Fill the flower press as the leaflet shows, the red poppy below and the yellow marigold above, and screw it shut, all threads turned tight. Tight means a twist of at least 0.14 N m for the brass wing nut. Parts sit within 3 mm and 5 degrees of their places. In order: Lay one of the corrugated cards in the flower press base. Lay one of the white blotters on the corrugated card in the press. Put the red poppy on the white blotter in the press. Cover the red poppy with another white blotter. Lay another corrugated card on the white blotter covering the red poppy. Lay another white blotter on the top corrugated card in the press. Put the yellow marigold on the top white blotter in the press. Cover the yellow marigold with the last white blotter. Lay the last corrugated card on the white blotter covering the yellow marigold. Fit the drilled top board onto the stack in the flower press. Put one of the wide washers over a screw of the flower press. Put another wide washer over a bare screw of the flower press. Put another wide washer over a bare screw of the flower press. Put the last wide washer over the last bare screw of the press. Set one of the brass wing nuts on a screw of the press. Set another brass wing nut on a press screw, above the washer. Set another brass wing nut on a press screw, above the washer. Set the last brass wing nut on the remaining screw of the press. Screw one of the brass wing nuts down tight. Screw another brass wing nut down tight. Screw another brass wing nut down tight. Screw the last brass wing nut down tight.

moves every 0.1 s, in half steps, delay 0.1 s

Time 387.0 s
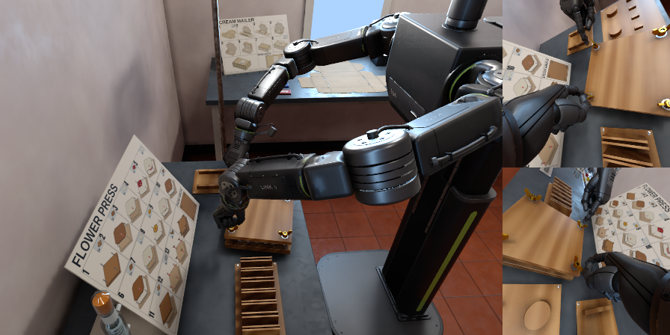C538 R487659448506599509447510416000t528566580i524592602m505534554r492531549l482531546e537593523 L488657388521594473558466426000t528434579i524408602m504467554r492468550l482469546e545571345

R503522500 L506534495
L506526492i500499499
L506526492
Le494508511
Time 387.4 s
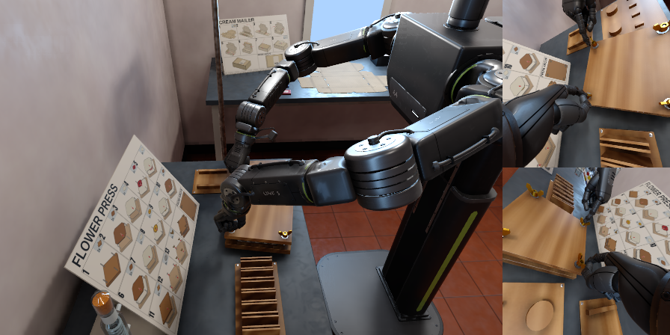C538 R488662448505599509447510416000t528566580i524592602m505534554r492531549l482531546e537594522 L488659387519595475559468425000t528434579i524407602m504467554r492468550l482469546e545574345

hold
L504522496i499501501
Li499500501
Li498500501
